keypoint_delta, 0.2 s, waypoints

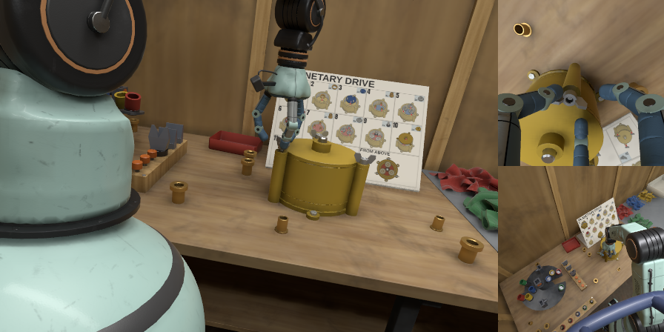R 90 198 719, -1 100 0, -22 0 98, 49, tips 0 -32 146, 28 17 147, -28 17 147. Base. Camera 342, 4 35 94, 99 -12 0

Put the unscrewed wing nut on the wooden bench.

R505502496502499495500499504t500500500i500500500m500500500 B500500500
